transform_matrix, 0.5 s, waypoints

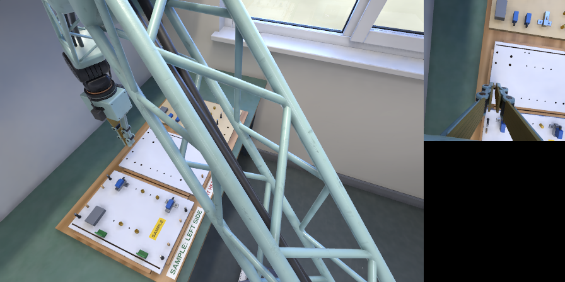R 410 752 111, 1 -2 -100, 0 -100 2, 6. Camera 51 239 750, 59 24 -78, 38 -93 0
matrix: 1.000 -0.002 0.008 0.410 -0.002 -1.000 -0.016 0.752 0.008 0.016 -1.000 0.111; gripper: 0.006

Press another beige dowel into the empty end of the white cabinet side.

matrix: 1.000 -0.002 0.003 0.406 -0.002 -1.000 0.000 0.755 0.003 0.000 -1.000 0.084; gripper: 0.000
